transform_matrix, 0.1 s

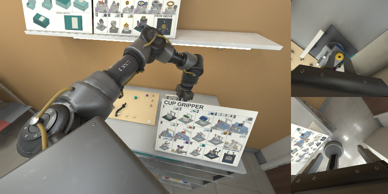R 529 -289 376, 0 0 -100, 0 -100 0, 110. L 623 221 114, 0 0 -100, -41 -91 0, 25. Base. Head 44 44. Camera 110 56 638, 52 49 -70, 69 -73 0
right matrix: 1.000 0.000 -0.001 0.529 0.000 -1.000 0.000 -0.289 -0.001 0.000 -1.000 0.376; gripper: 0.110
left matrix: 0.910 -0.414 0.003 0.623 -0.414 -0.910 0.000 0.221 0.003 -0.001 -1.000 0.114; gripper: 0.025
base: 0.000 0.000 0.000
head: 0.759 0.769

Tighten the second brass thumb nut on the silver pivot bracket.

right matrix: 1.000 -0.001 -0.001 0.528 -0.001 -1.000 0.000 -0.289 -0.001 0.000 -1.000 0.376
left matrix: 0.596 -0.803 0.002 0.622 -0.803 -0.596 -0.001 0.221 0.002 -0.001 -1.000 0.114; gripper: 0.000
